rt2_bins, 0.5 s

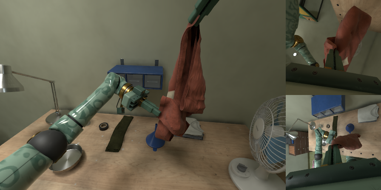R 497 -61 1493, 35 45 -82, 21 -89 -40, 3. L 509 13 1210, -38 -87 -32, 92 -36 -11, 3. Base. Head 8 27. Camera 137 13 1466, 88 13 -46, 14 -99 0

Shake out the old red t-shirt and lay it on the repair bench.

0 130 128 161 128 128 128 243 129 128 161 128 128 128 241 128 128 128 128 128
